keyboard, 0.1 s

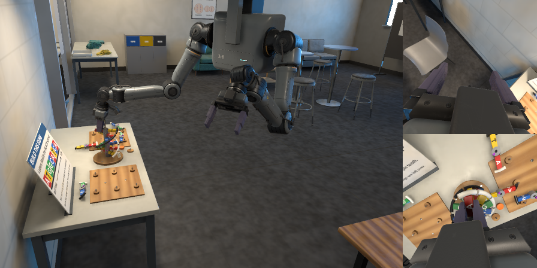R -549 673 1557, -21 98 0, -2 -1 100, 17. L 81 365 897, -34 65 -67, -89 0 45, 94. Base. Camera 854, 1 40 92, 100 -4 0

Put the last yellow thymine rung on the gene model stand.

R> z15
